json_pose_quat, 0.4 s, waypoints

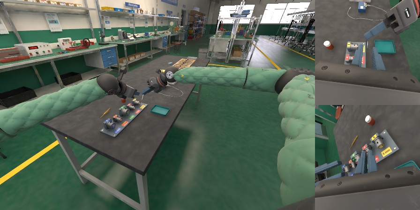R 844 -244 129, 46 64 -61, 36 -76 -53, 5. L 795 -178 165, 53 -65 -54, -82 -55 -14, 22. Camera 145 -38 493, 78 -33 -53, -39 -92 0
{"right": {"position": [0.844, -0.244, 0.129], "rotation": [0.330, -0.893, -0.095, -0.292], "gripper": 0.005}, "left": {"position": [0.795, -0.178, 0.165], "rotation": [0.168, 0.757, -0.445, 0.448], "gripper": 0.022}}

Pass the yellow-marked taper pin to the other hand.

{"right": {"position": [0.885, -0.217, 0.125], "rotation": [0.194, -0.872, -0.237, -0.381], "gripper": 0.000}, "left": {"position": [0.832, -0.132, 0.190], "rotation": [0.184, 0.775, -0.497, 0.345]}}
